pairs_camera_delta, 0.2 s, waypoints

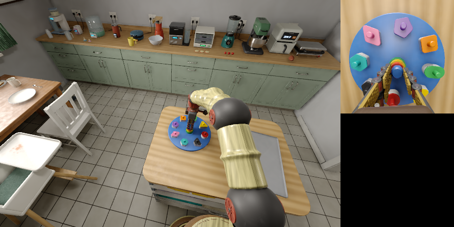R 147 85 1021, 0 65 76, 23 -74 64, 30. Base. Camera 917, 0 -66 -75

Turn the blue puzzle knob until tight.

position x=+0 y=+0 z=+0 rotation rx=-0.1 ry=+19.5 rz=+22.2 grip=-10 | base forward=+0 left=+0 turn_left=+0.0
